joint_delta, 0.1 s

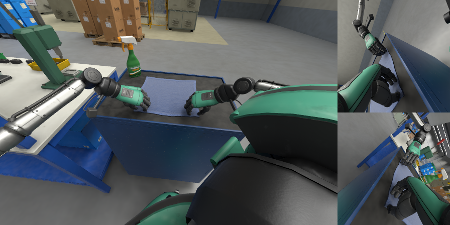R joints 88 133 -97 141 102 -39 -53, 287 -385 16, 24 -17 -96, 70 71 5, 26, tips 13 25 124, 21 67 126, 4 65 125, -12 65 122, -28 68 109. L joints 77 2 -75 67 103 -64 -87, 460 -204 17, 26 -34 -90, 70 71 -6, 25, tips 14 -26 124, 21 -67 125, 4 -65 125, -12 -66 122, -28 -68 109. Torso joints 289. Camera 96 -52 386, 51 -47 -72, -63 -77 5

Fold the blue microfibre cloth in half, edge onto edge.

R497491497496495504506492t502504500i500494500m500495500r500495500l500495500 L499495496496495503501493t501497500i500503500m500505500r500505500l500505500
